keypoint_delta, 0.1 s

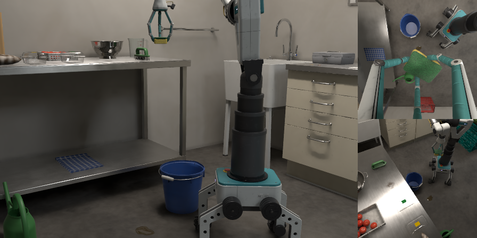R -97 9 1999, 0 100 0, 10 0 -100, 56, tips 0 -29 200, 32 19 200, -32 19 200. Base. Camera 1050, 0 21 98, 100 -1 0

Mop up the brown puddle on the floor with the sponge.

R500500501502501485499500515t500503499i496497499m504497499 B513519499
